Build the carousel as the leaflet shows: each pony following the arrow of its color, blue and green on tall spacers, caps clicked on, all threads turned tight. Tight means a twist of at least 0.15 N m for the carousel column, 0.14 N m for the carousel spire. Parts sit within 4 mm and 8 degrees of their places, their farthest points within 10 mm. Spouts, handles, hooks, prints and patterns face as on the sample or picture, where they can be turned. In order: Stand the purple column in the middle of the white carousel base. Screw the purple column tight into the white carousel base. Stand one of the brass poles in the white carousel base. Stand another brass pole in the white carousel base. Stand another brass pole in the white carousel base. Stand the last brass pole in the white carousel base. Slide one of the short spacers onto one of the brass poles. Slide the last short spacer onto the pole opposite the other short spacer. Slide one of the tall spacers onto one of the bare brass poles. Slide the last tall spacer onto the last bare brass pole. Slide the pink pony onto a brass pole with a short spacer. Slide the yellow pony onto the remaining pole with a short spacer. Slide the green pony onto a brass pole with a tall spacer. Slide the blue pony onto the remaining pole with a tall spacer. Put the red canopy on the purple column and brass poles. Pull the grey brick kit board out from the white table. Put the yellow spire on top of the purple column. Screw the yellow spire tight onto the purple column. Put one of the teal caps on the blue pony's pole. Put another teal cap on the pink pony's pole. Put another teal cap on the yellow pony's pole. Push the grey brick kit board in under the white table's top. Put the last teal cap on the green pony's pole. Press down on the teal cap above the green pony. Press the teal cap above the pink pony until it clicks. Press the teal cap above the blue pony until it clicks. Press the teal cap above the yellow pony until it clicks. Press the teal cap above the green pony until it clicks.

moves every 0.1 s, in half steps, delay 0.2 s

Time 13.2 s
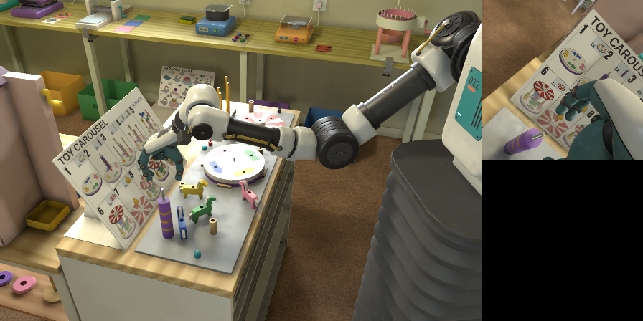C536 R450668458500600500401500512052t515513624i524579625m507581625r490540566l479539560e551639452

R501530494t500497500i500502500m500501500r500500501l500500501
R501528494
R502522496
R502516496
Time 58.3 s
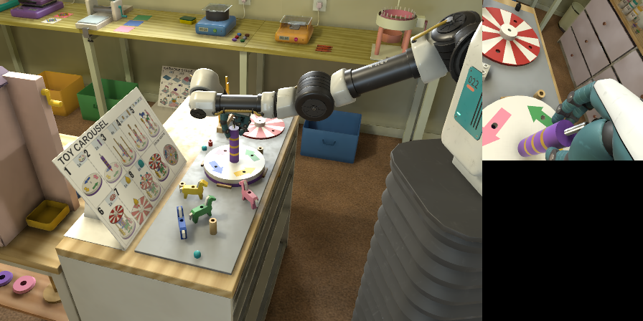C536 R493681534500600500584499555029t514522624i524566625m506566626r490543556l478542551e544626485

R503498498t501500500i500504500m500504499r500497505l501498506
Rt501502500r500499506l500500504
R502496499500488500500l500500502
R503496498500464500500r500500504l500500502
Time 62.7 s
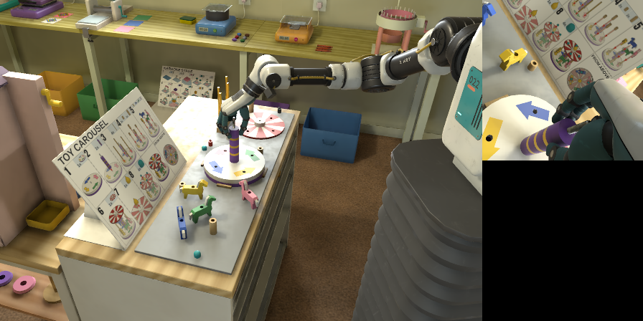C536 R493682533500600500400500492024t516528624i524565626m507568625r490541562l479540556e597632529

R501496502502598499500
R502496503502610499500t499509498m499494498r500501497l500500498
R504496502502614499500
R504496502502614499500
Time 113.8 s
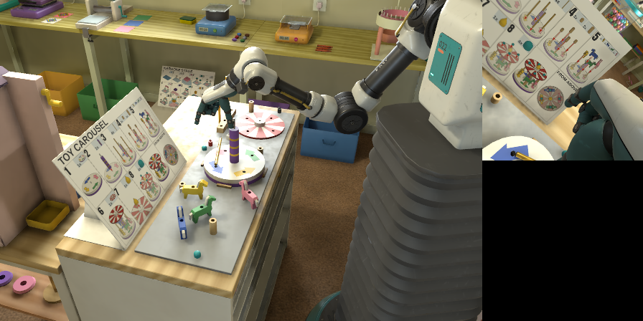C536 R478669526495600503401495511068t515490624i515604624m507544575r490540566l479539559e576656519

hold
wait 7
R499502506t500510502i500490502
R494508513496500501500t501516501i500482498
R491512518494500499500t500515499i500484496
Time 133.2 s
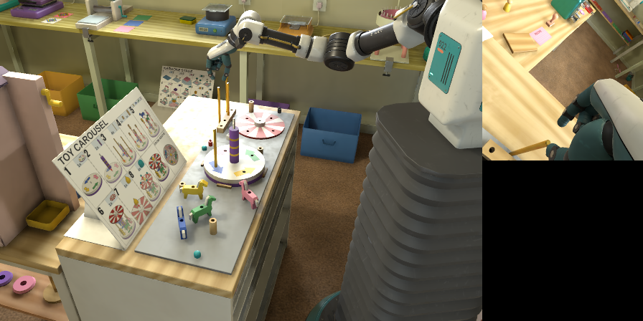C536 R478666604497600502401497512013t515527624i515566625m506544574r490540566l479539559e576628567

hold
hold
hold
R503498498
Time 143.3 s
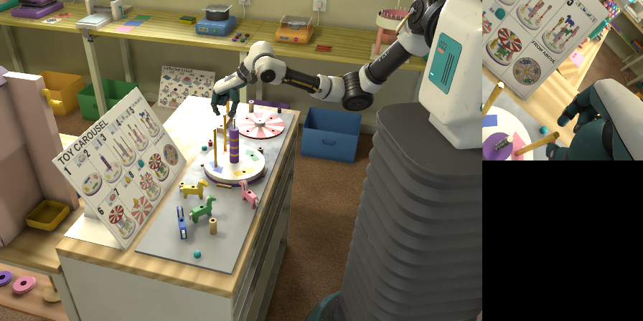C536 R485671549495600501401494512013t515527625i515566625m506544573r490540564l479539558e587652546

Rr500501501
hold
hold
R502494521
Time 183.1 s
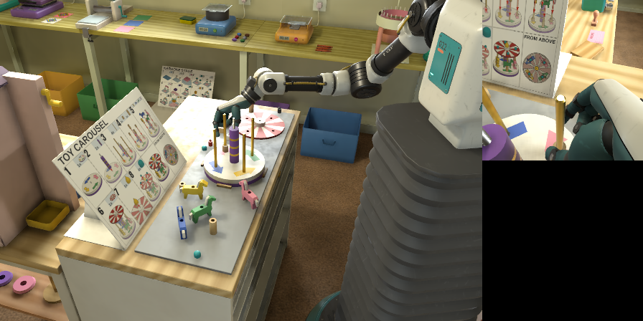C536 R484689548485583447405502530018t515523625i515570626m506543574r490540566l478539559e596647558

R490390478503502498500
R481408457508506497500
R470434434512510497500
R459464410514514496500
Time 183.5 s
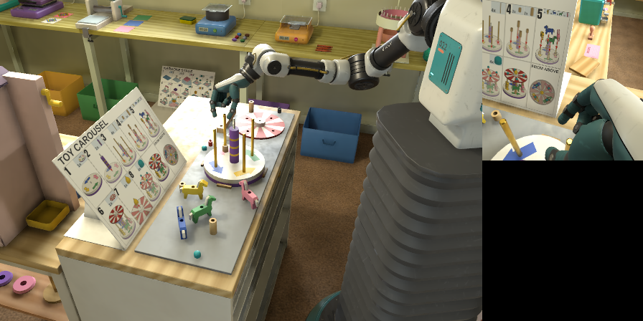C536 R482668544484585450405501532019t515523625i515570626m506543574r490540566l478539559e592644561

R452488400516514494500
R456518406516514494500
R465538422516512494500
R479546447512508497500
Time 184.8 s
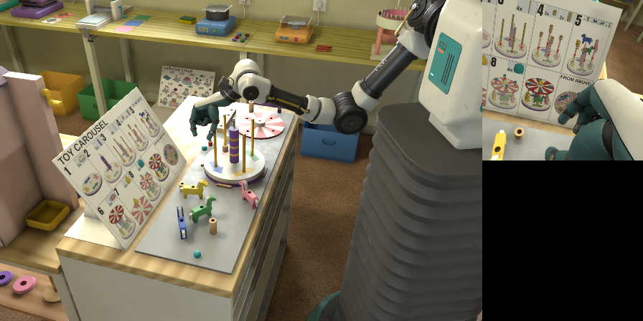C536 R469674518483593466411500545019t515523625i515570626m506543574r490540566l478539559e575656517

B533520501
B534520501
B527516501
B516510500
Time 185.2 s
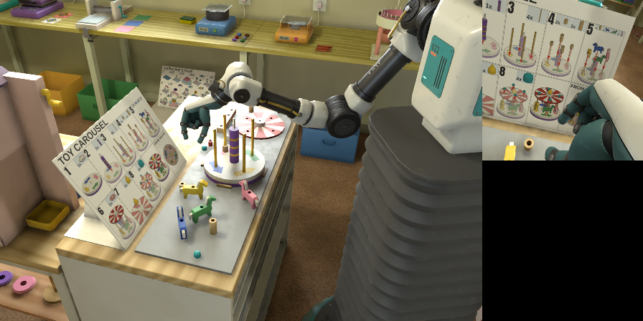C536 R458674509483593466411500545019t515523625i515570626m506543574r490540566l478539559e563656508

hold
hold
hold
hold
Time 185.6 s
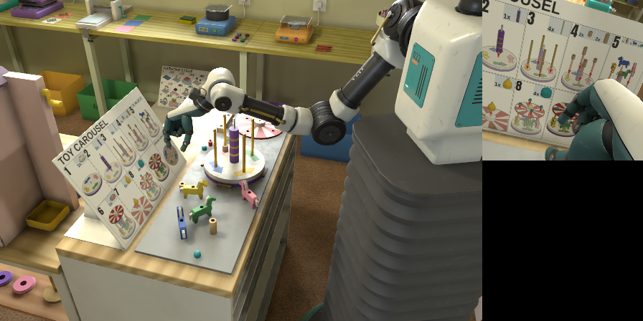C536 R453674505483593467411500545019t515523625i515570626m506543574r490540566l478539559e560656506

hold
hold
hold
hold
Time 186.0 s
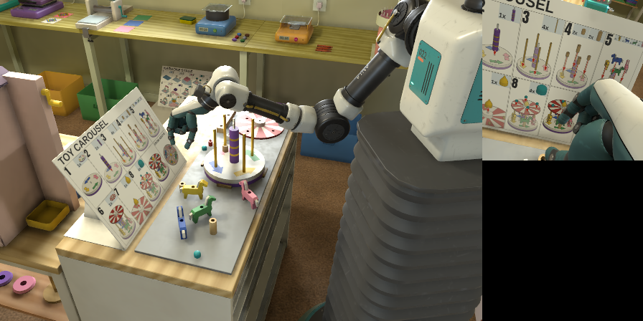C536 R453674506483593466411500545019t515523625i515570626m506543574r490540566l478539559e560656505

hold
hold
R502516499
R501540497
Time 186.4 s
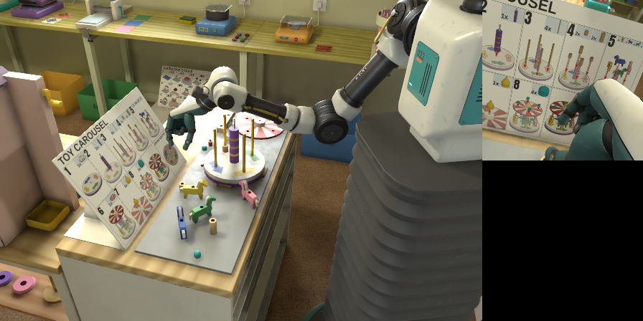C536 R453674506483593466411500545019t515523625i515570626m506543574r490540566l478539559e560656506

R502566496
R502580499
R504588499
R504582499
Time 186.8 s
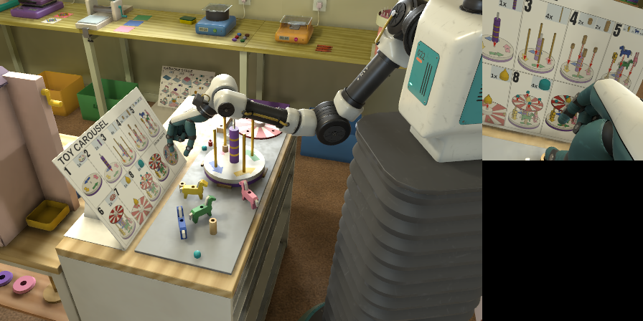C536 R453684506483593466411500545019t515523625i515570626m506543574r490540566l478539559e562657505

R503566498
R502544499
R502520499
hold
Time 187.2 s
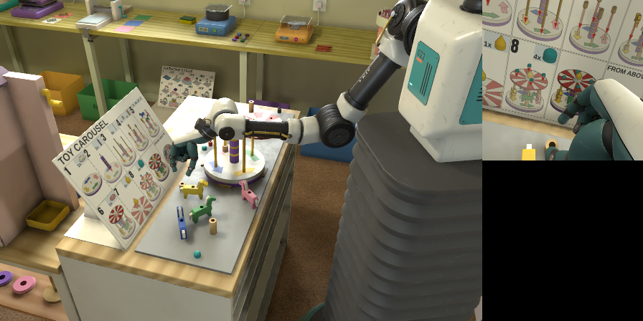C536 R453700506483593466411500545019t515523625i515570626m506543574r490540566l478539559e564658503

hold
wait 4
R502494499
hold
hold
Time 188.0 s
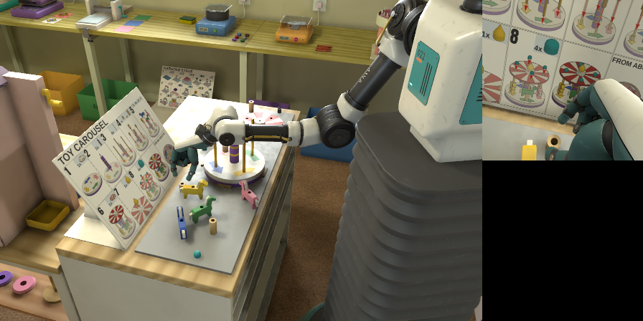C536 R453702506483593466411500545019t515523625i515570626m506543574r490540566l478539559e564658503

hold
R502516499
R502536499
R501546497
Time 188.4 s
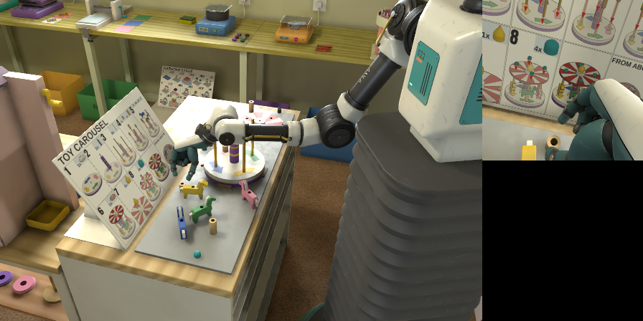C536 R453703506483593466411500545019t515523625i515570626m506543574r490540566l478539559e564658503

R499538498
R502522499
R502506499
hold
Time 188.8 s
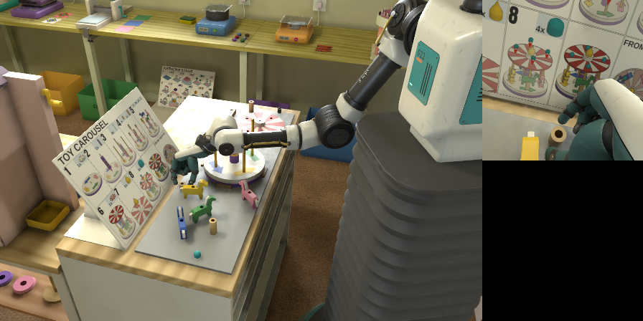C536 R453712506483593466411500545019t515523625i515570626m506543574r490540566l478539559e563658502

hold
Rt501506500i500494500
hold
Rt500506500i500493500
Rt500505500i500493500
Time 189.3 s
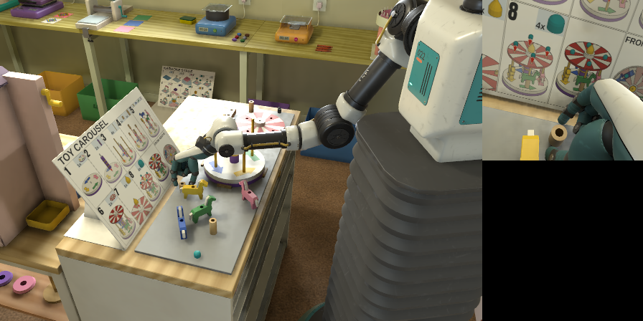C536 R453712506483593466411500545015t515526625i515568626m506543574r490540566l478539559e563658502

Rt499504500i500493500
Rt500505500i501493500
Rt500504499i501495498r500500499
Rm500500498r500500498l501500498
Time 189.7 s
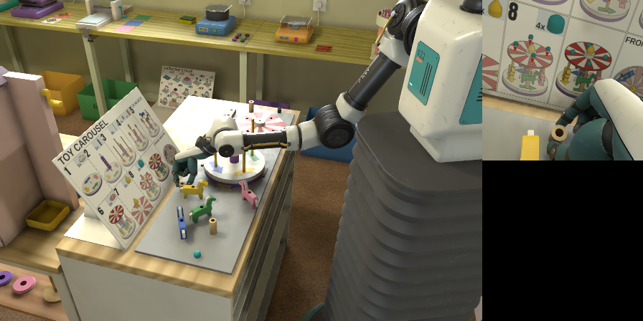C536 R453712506483593466411500545007t515530625i515561627m506543574r490540566l478539559e563658502

Rm500500497r500500497
Rr500500497l500500497
Rm500500497l500500498
hold
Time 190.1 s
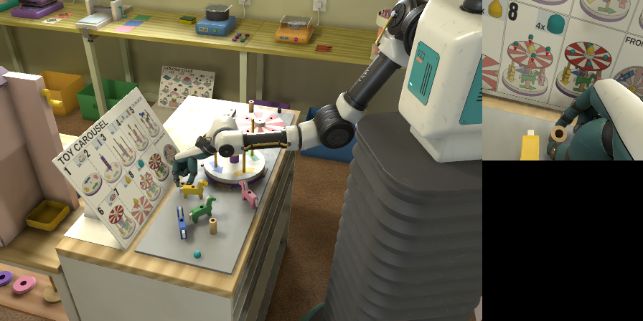C536 R453712506483593466411500545007t515530625i516560625m506544571r490540563l479540557e563658502

hold
R503474498
R503448498
R508418502502502499500
R515402504
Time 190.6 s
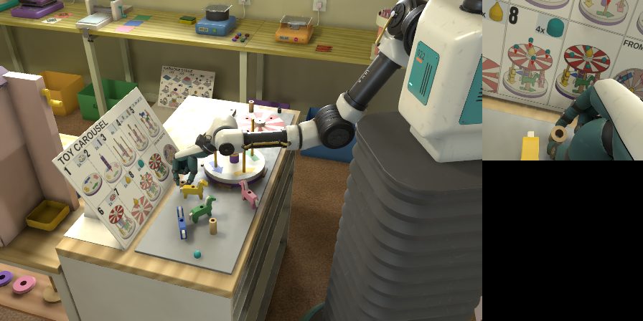C536 R453707506483593466411500545007t515530625i516560625m506544570r490540562l479540556e563658503

R519390504500504500500
R519386504
R519388504499504498500
R522388504499504498500
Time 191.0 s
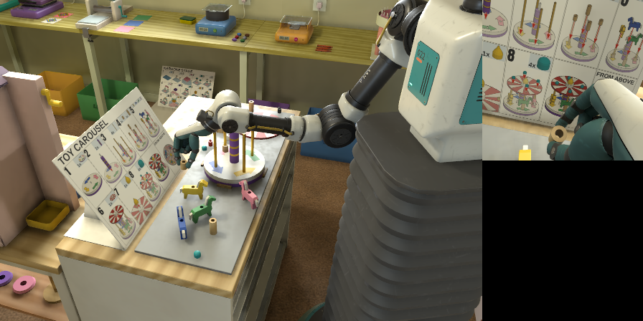C536 R456686507482593467412500547007t515530625i516560625m506544570r490540562l479540556e565659506

R537398509499508498500
R558414514499512498500
R582446522498516497500
R601476529498520497500
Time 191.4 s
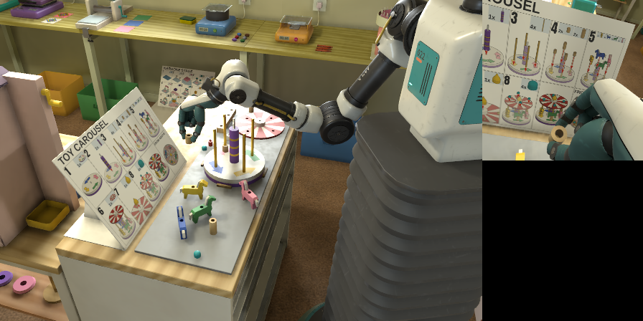C536 R464665509481593468415501553007t515530625i516560625m506544570r490540562l479540556e566658509

R610494532498522497500
R612498531498522497500t501504499m500500499r500501499
R605500528497522495500
R596502525497520495500
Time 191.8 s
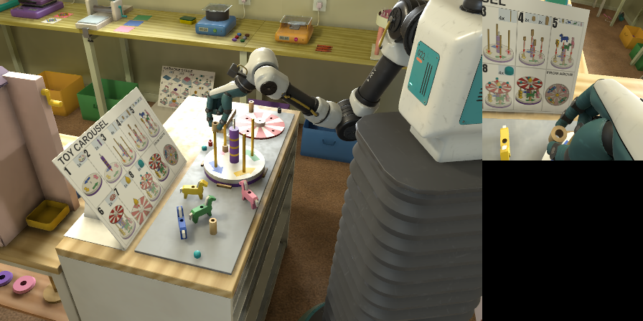C536 R485662516477592469424503565007t515530625i516560625m506544570r490541562l479540556e582661520

R567514518498514497500
R537524509499508498500
R516520502
R503508498
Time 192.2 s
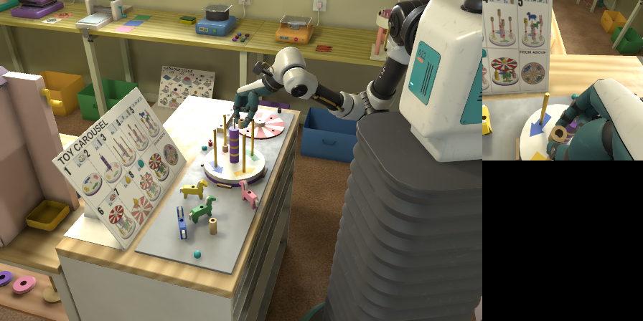C536 R500665520476592470432505573007t516530625i516560625m506544569r490541562l479540556e598660530

hold
hold
hold
hold
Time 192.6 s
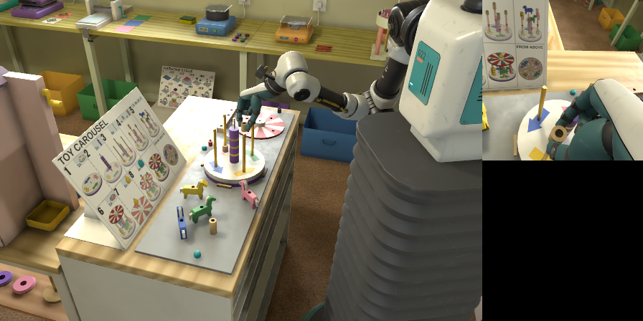C536 R501666520476592470432506573007t516530625i516560625m506544569r490541562l479540556e599659530

R498498497
R497500495
hold
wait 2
R501508497502500499500
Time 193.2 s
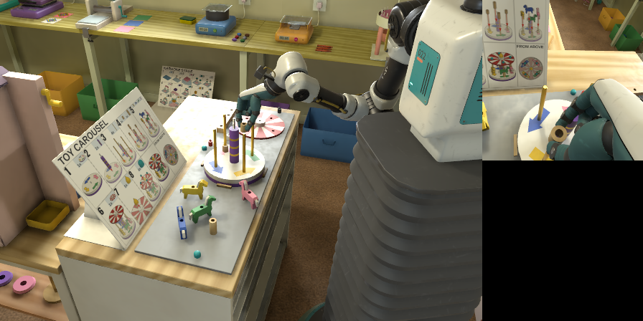C536 R500667520476592470432506573007t516530625i516560625m506544569r490541562l479540556e599660529

R501518494504500499500
R501522494
R501518494502500499500
R501510497
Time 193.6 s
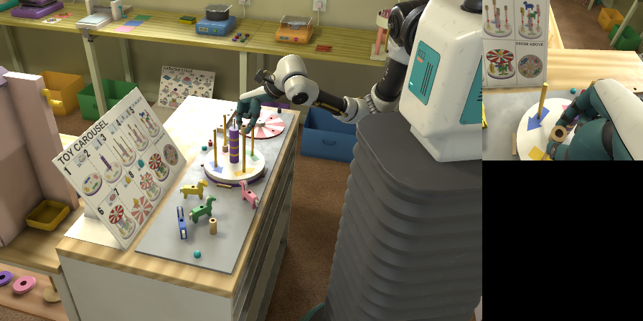C536 R500670520476593472432505573007t516530625i516560625m506544569r490541562l479540556e600661525

hold
hold
R501498497
R501502497
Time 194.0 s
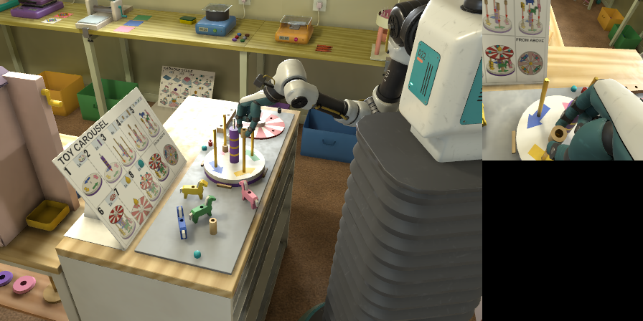C536 R500672520477593472432505573007t516530625i516560625m506544569r490541562l479540556e600662525

R501516497
R501534497
R501554497
R499566496
R501576497
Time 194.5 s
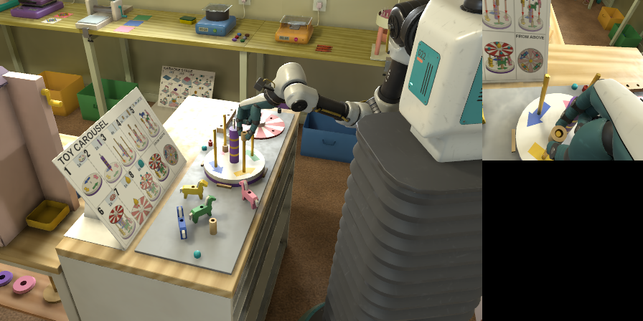C536 R501677520477593472432505573007t516530625i516560625m506544569r490541562l479540556e604662523

R501576497
R501576497
R499572498
R499556498
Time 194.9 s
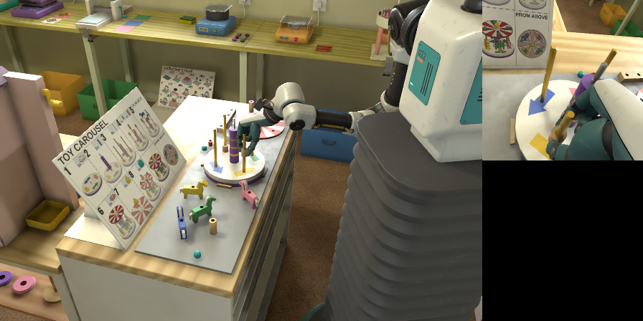C536 R501693520477593472432505573007t516530625i516560625m506544569r490541562l479540556e608663517

R501540497
R501520497
hold
hold
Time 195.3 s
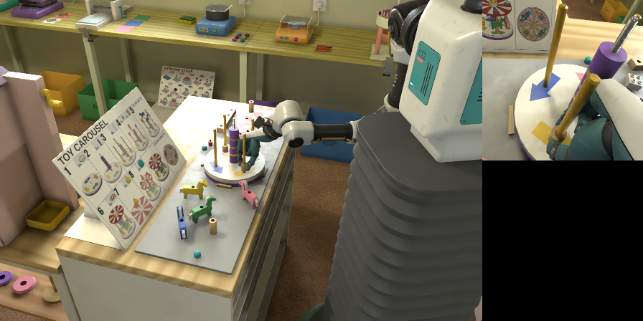C536 R501704520477593472432505573007t516530625i516560625m506544569r490541562l479540556e610664515

hold
hold
hold
hold
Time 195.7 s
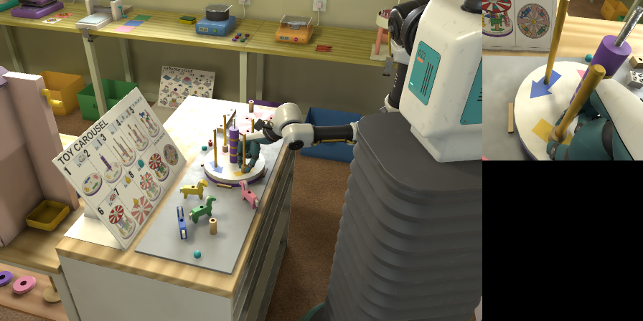C536 R501705520477593472432505573007t516530625i516560625m506544569r490541562l479540556e610664515

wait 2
Rt500503499i500498499
Rt500501500i500499500
Rt500498500i500502500
Rt500496500i500504500
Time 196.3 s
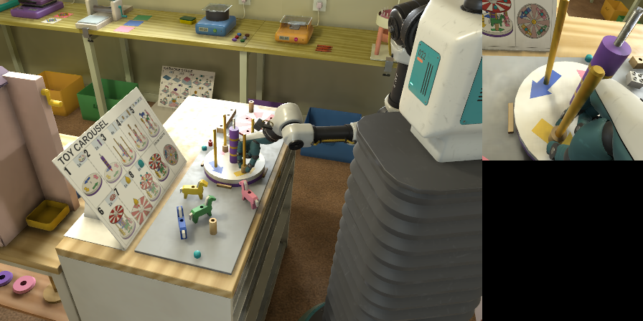C536 R501704520477593472432505573007t516530625i516561625m506544569r490541562l479540556e610664515

Rt500493500i500508500m500500501r500500501l500500501
Rt500496500i499507500m500500502r500500502l500500502
Rm500499503
Rm500499503r500500502l500500502
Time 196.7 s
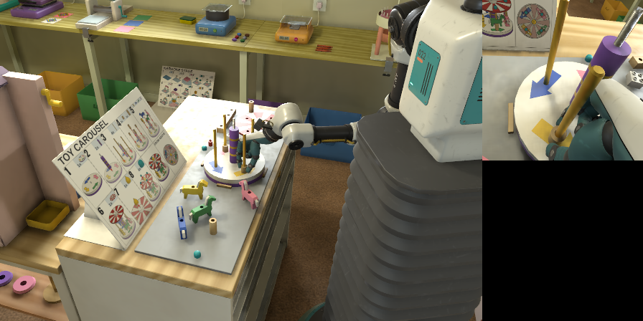C536 R501704520477593472432505573015t515525625i516566626m506544569r490541562l479540556e610664515

R499492498t500501500m500500502r500500502
R499478498m500501502
R499466498r500499501l501500501
R501462497i500499500r500499501
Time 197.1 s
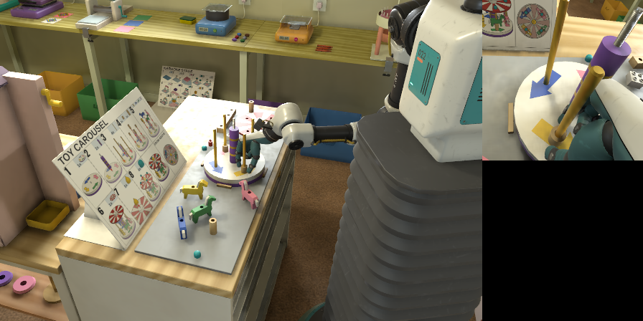C536 R501704520477593472432505573017t515524625i515569626m506543573r490541565l478539559e609664515

R501468497m500500501
R499482498
hold
hold
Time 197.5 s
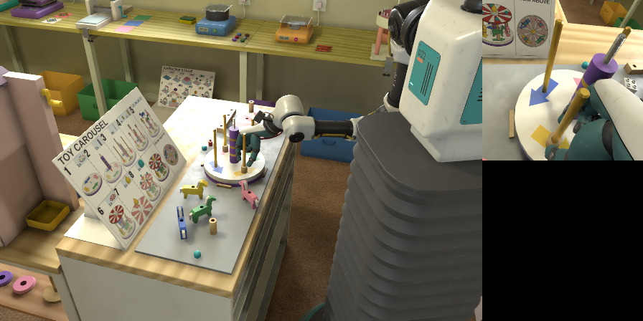C536 R501697520477593472432505573016t516525625i515569626m506543574r490540566l479539559e609664517

R501474497t500498500i500501500
R501446497
R499416498
R498398497500498500500i500501500
